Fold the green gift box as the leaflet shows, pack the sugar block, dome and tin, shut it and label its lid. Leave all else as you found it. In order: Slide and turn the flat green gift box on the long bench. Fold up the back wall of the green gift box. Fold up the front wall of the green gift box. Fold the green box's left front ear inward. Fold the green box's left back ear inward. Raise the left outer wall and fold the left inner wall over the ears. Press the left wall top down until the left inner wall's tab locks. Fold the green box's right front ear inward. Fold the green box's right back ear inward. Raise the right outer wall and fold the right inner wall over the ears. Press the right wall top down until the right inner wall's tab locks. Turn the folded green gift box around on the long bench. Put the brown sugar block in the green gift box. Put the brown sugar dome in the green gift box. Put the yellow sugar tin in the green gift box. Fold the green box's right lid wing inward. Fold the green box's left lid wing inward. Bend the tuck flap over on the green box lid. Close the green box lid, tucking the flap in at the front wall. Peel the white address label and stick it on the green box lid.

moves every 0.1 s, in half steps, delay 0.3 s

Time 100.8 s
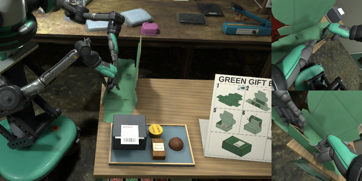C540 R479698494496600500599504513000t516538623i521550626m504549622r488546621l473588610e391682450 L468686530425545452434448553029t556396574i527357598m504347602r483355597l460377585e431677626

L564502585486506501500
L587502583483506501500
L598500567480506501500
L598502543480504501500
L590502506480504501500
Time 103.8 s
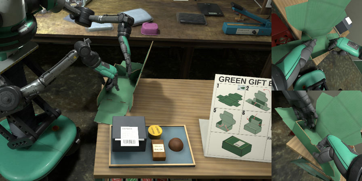C540 R479698493496600500599504512000t517537623i521550625m504547621r489543620l473588610e391682450 L482686523431547445428447545026t555396574i532361602m507349605r483355597l460377585e439677617

Li498499499m499498499
Li498501501m500499500
Li498501500
Li500498497m501500500
Lm501500499
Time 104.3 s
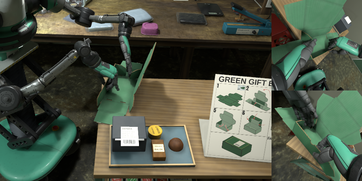C540 R479698493496600499599504512000t516537623i521550625m504547621r489543620l473588610e391682450 L482686523430547446429447546029t555396574i528358599m504347602r483355597l460377585e440677617

hold
Li500499499m501498497
Li500499499m500497497
hold
hold
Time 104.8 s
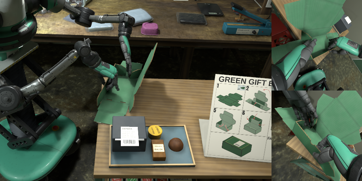C540 R479698493496600499599504512000t516537623i521550625m504547621r489543620l473588610e391682450 L482686523430547446429447546028t555396574i527357598m504348604r483355597l460377585e440677617

R500522506500496503500 Li500499499m500498497
R500516506500494503500 Lm500499499
R500512506500494503500 Li500499498m500499498
R500508506499492502500 Li500499499
R499504504499492502500 Lm501500500
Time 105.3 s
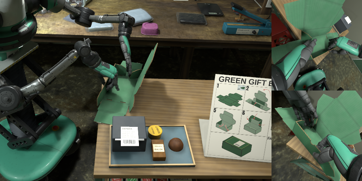C540 R479698493496600500599504513000t516537623i521550625m504547621r489543620l473588610e391682450 L482686523430547446429447546029t555396574i527357597m504346602r483355597l460377585e440677617

R499502504499494502500 Li499500500
R499502502499496502500
Lm500499499
R500508500 Li501500500m500499499
R500514500500502500500 Li501500500m500499498
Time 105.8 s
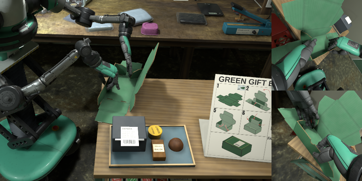C540 R479698494495600499598505517000t517537623i521552626m504547622r489543620l473588610e391682450 L483686524430547446429447546029t555396574i527356596m504347603r483355597l460377585e440677617

R500520500
R500526500500502503500t501528486i497477489 L501502498
Lm501498497
Lm501498496
R498526499 Lm501498495
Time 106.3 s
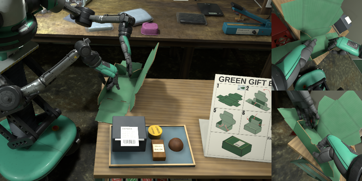C540 R479698494496600499598504517000t517538623i521552626m504547622r489543620l473588610e391682450 L483686524430547446429447546029t555396574i527357596m504348604r483355597l460377585e440677617

Lm501497495
Lm500498495
Lm500498495
L504500501500502500500m500497495
L505500515500514500500m500499498
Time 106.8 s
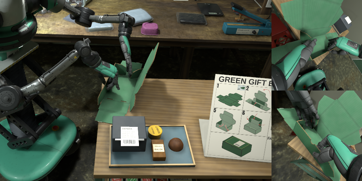C540 R479698494496600500599504516000t517538623i521551626m504547621r489543620l473588610e391682450 L482686523430547446429447546029t555396574i527357597m505347602r483355597l460377585e440677617

L508502533499526502500
L509502550499524502500m501500501
R500524500 L513502561497516500500m501500502
R497518500 L521500574494512500500m500499500
R497512500 L530498582489514501500m499501502
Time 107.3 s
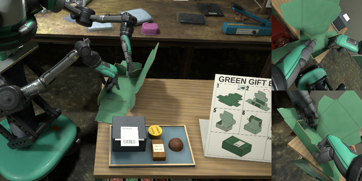C540 R479698494496600500599504516000t517538623i521551626m504547621r489543620l473588610e391682450 L483686527425547453434447553030t555396574i527357597m504346598r483355597l460377585e441676616

R497504500 L540490588485516502500m499502503
R497500500 L543482585485514502500
R497498500499494502500 L520486557490504502500m500501502
R498498499500488500500 L489494525497494500500
R498500499500484500500 L465500510500486500500
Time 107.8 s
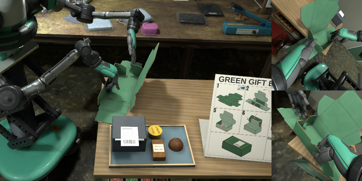C540 R479698494495600499599505516000t517538623i521552626m504547622r489543620l473588610e391682450 L488685547419543460442451565029t555396574i527357597m504346600r483355597l460377585e441673621

R500500497500482500500t503529486i497479490m500496498r500498499 L458498506500482500500
R500500497500480500500 L456500504500480500500
R501500498500480500500 L458500503502480501500
R500500500500482500500 L462502501502484501500
R500500500500486500500 L467500501500486500500
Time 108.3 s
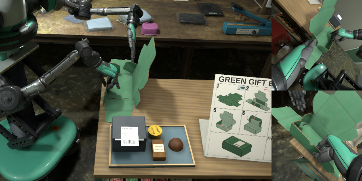C540 R478698494494600499596506526000t517538623i522551626m504548622r488544621l473588610e391681449 L486683555422541453438454564029t555396574i527357597m504347602r483355597l460377585e434672628

R500500497500492500500 L482500500
L493500499
R500508500
R500514500
R500520500
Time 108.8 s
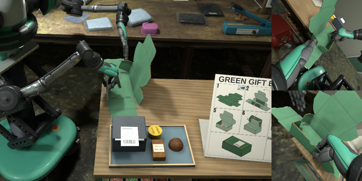C540 R478698493495600498592505539000t517538623i522551626m504548622r488544621l473588610e391680447 L478683555429541443430454554029t555396574i527357597m504347602r483355597l460377585e423672637

R500526500
R500526500
L503502500
hold
hold
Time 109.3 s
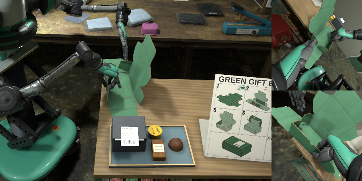C540 R479698493496600498592504539000t517537623i522550626m504547622r488544620l473588610e390681447 L477683555429541443430454555029t555396574i527357597m504347602r483355597l460377585e423672636

R497526500 L507498532489484509500
R496526499 L515494558479470521500
L542490547475472532500
R493526499 L571486506476484537500
L587484467476496543500
L586486447476502543500
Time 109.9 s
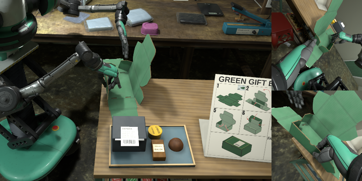C540 R479698493496600498592504539000t517538623i522551626m504547622r488544620l473588610e390681447 L478682561433532433428453550029t555396574i527357597m504347602r483355597l460377585e417674638

L571488437479504540500
L552490431482506532500
L524494433489506519500
L499498443495504506500
L480502462497502497500
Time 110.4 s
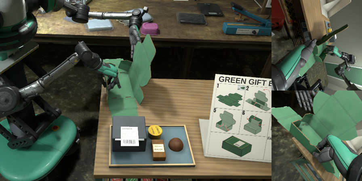C540 R478698493497600498592504539000t517538623i522551626m504547622r488544620l473588610e390681447 L497677553431492428445441559029t555396574i527357597m504347602r483355597l460377585e434676624

L472504478499502492500
L466504487499500489500
L464504490501500487500
L461504490501500487500
L463504491502500489500r499501502
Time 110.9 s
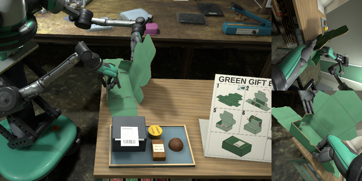C540 R478698493497600498592504539000t517538623i522551626m504547622r488544620l473588610e390681447 L496676541429484432451442565029t555396574i527357597m504347602r483355597l460377585e438679616

L477504493501500493500
Lr498502503
hold
Lr497503504
Lr496503504
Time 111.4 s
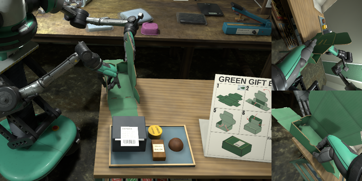C540 R478698493497600498592504539000t517538623i522551626m504547622r488544620l473588610e390681447 L487677539428492431444447564029t555396574i527357597m504347602r484352594l460377585e431681621

L501502498
L513502506501500498500r496504504
L525504517504498495500r496505505
L520504528506498490500
L507504538507498485500r501500500
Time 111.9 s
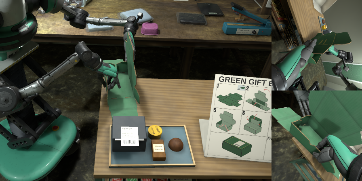C540 R478698493497600498592504539000t517538623i522551626m504547622r488544620l473588610e390681447 L487677539428493431443448564029t555396574i527357597m504347602r483353595l460377585e430681622

L491506553511498481500r502498498
L479506569515498476500r502498498
L473506574518498473500
L465506570516500472500
L448506560518502470500
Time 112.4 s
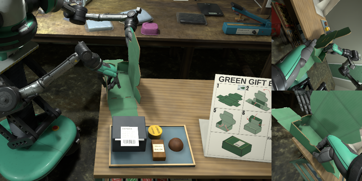C540 R478698493497600498592504539000t517538623i522551626m504547622r488544620l473588610e390681447 L489679550430508429435451558029t555396574i527357597m504347602r481356598l460377585e429678626

L432506547519502472500
L452502527514502481500
hold
L501502498
hold
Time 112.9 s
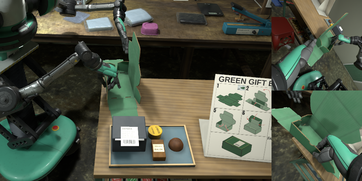C540 R478698493497600498592504539000t517538623i522551626m504547622r488544620l473588610e390681447 L476681566437537432423460550029t555396574i527357597m504347602r482355598l460377585e413674639

hold
hold
R496526499 L499516507494500473500
L497530513489500445500
L493538518485498432500
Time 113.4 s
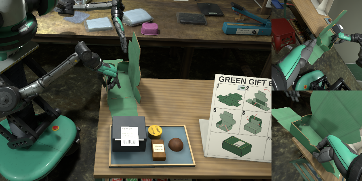C540 R478698493496600498592504539000t517538623i522551626m504547622r488544620l473588610e390681447 L475681566437538433423461550029t555396574i527357597m504347602r482355598l460377585e410674640

L493538518485500432500e418552460
R496526499 L494542519485500432500e423548452
L496542517485500432500e431546442
L494544516485500432500
L493544518485500432500
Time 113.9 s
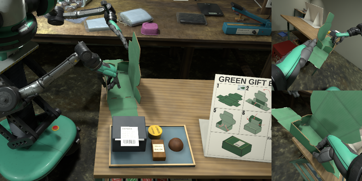C540 R478698493497600498592504539000t517538623i522551626m504547622r488544620l473588610e390681447 L474690570462557427415508551029t555396574i527357597m504347602r482355598l460377585e395685634

L493544518485500432500
L494544516487500430500
L494546516487502430500e487516463
L496548517487502430500e497504492
L497548519485500432500e509502502
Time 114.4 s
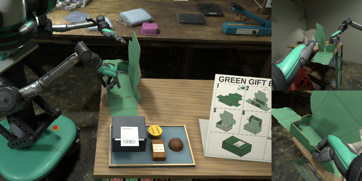C540 R478698493497600498592504539000t517538623i522551626m504547622r488544620l473588610e390681447 L474701574500558419437563545029t555396574i527357597m504347602r482355598l460377585e380696616

L497544516487500436500e521506494
L499528510493500459500e518506494
L500512503498500485500e508502497
hold
hold
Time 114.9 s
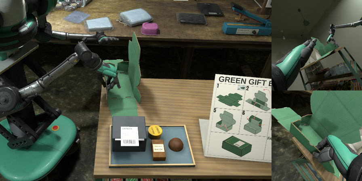C540 R478698493497600498592504539000t517538623i522551626m504547622r488544620l473588610e390681447 L473711579530539413485592536029t555396574i527357597m504347602r482355598l460377585e380699611

hold
Lt511508505i499505506m500502502
Lt523533521i497513514m500512511r501505506l500501502
Lt514563538i495527522m500528518r503515514l503505506
Lt479584544i496527519m500532517r504523517l507509510
Lt442584529i497518511m500531511r504529516l510515513
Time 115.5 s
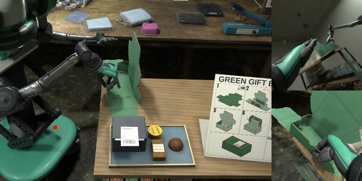C540 R478698493497600498592504539000t517538623i522551626m504547622r488544620l473588610e390681447 L473712579531537412487593535031t562400577i527359600m504349604r482355598l460377585e381699610

Lt451553511i499513506m500520505l507510508
Lt468528498r501513505
Lt488511497l502504503
L504508498500502500500t493498500i500504501m500504500r500506501l502505503
L510546498498510499500t497490501i500508501m500509500r500509500l502508505
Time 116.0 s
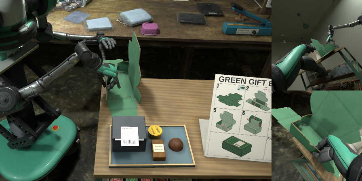C540 R478698493497600498592504539000t517538623i522551626m504547622r488544620l473588610e390681447 L473712579531537413487593535096t524505625i521391623m504392625r487389620l470392600e381699610

L515582492496520499500t499485501i500513501m500512500r500513500l501509505
L517576483496524499500t500488500i500513500m500512500r500513500
L515546473498522499500t500490500i500512500m500512500r500513500l500507503
L514516451500512500500t500489500i500512500m500512500r500513500l500510503
L513496437t500495500i500506500m500511500r500506500l500510502
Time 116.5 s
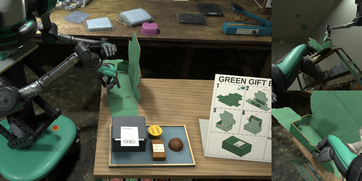C540 R478698493497600498592504539000t517537623i522551626m504547622r488544620l473588610e390681447 L474723577523535409491594534078t515498625i521406625m504404625r487404621l472402606e389700610

L508480448t500496500i500505500m500505500r500505500l500508501
L505468476t500501500i500501500m499500500r500503500l500505500
L504452493t500492499i500505500m500501500e482498511
L504436498500500500500t501482497i499510499m500504499
L501428498t501476495i499514498m500507499
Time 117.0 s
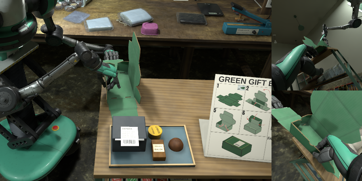C540 R478698493497600498592504539000t517538623i522551626m504547622r488544620l473588610e390681447 L476723566516534407494594534054t515488625i521419625m504419625r487418621l472416609e396701606

L501430498t499506500i500497500m500500501
L502432491502500501500t499514502m500497501
L504434483m500495501
L506440471504500501500t500506501
L507446464504500501500
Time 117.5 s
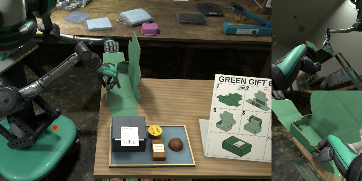C540 R478698493496600498592504539000t517537623i522551626m504547622r488544620l473588610e390681447 L477706565516535408495594534036t515476623i521426625m504423625r487420621l472418609e391700609

L510454455504500501500m500498500
L511462448504500501500m500498500e508500499
L511470441504500501500e511500499
L513476437506500500500e515502495
L513486437506500500500
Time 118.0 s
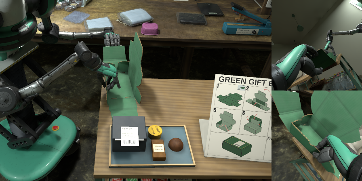C540 R478698493497600498592504539000t517537623i522551626m504547622r488544620l473588610e390681447 L478692557515539409494592538051t515486624i521421625m504420625r487420621l472418609e390700609

L513492440504500501500m500501500
L512496444
L512498444m500501501
L511500448m500501500
L509500453
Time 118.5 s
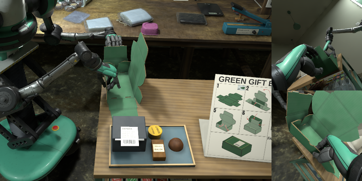C540 R478698493496600498592504539000t517537623i522551626m504547622r488544620l473588610e390681447 L481687542515542411494591542051t515486624i521421625m504419625r487420621l472418609e394701608

L509500463504498501500
L508500470509498502500
L507500477521500503500
L506500481533500505500
L504502483539500507500m500498501
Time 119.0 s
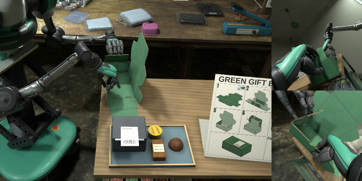C540 R478698493497600498592504539000t517537623i522551626m504547622r488544620l473588610e390681447 L483686530515544412493590543049t515486624i521422625m504422625r487420621l472418609e398702603

L505504485539500507500
L505506485539500507500m500498501
L506506487539500507500m500498501
L505506488539500507500
L505508488539500507500
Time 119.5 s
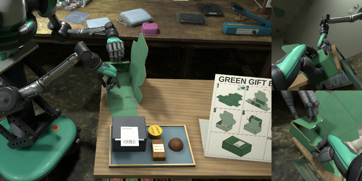C540 R478698493497600498592504539000t517538623i522551626m504547622r488544620l473588610e390681447 L483687526512568428489573568050t515486624i521421625m504421625r487420621l472418609e406698612

L503508487539500507500
L503508487540500506500
L505510488540500506500
L505512491539500507500
L505512491539498507500m500501500
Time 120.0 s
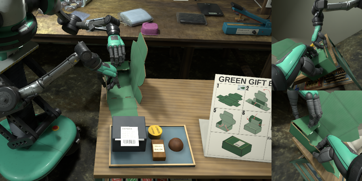C540 R478698493497600498592504539000t517538623i522551626m504547622r488544620l473588610e390681447 L483690525507589456485545588051t515486624i521421625m504420626r487420621l472418609e420690619

L505512491539498507500
L504512490539500507500
L504514490536500507500
L504510493523500504500m499501500
hold
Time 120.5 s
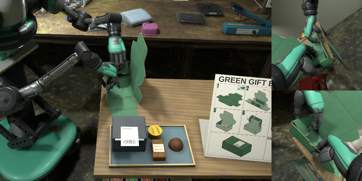C540 R478698493497600498592504539000t517538623i522551626m504547622r488544620l473588610e390681447 L484692524502599490483510598051t515486624i521421625m504420625r487420621l472418609e435682615

hold
hold
L503502500m500502500
hold
Lm501501500
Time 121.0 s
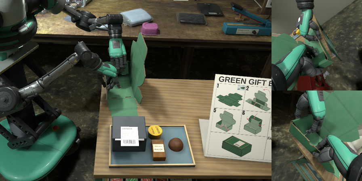C540 R478698493497600498592504539000t517537623i522551626m504547622r488544620l473588610e390681447 L484694523500600503483497599051t515486624i521421625m503420625r487420621l472418609e442679610

hold
Lt500497500i500503500r500503500l500503500
L503508500t500495500i500505500r500505500l500505500
L501514498t500495500r500505500l500505500
L501516498t500499500i500499500r500505500l500504500
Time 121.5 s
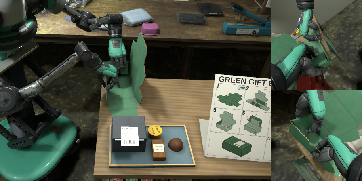C540 R478698493496600498592504539000t517537623i522551626m504547622r488544620l473588610e390681447 L484694523500600503483497599050t515486624i521421625m504421625r487420621l472418609e442679610

L501516498499500502500t500493499i500502500m500502500
L503516500497500500500t501492499
L503516500t501491499i500504500m500503500r500502500l500502500
L503516500t501490499i500505500m500503500r500502500l500503500
L502518501499500502500t501489498i500505499m500504499r500502500
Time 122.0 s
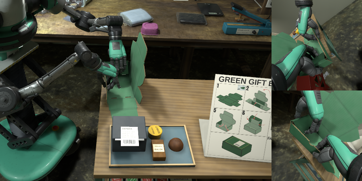C540 R478698493497600498592504539000t517537623i522551626m504547622r488544620l473588610e390681447 L484696523500600502483498599045t515483624i521425625m504422625r487427621l472425609e441680610

L500518506497500500500t501487498i500505499m500504499r500502500l500502500
L502516507t501486498i500504500r500502500l500502500
L502512507t501487498i500505500m500502500r500502500l500502500
L500510506497500500500t501487498i500507499m500503500r500503500l500502500
L500508506i500508498m500504499l500503500
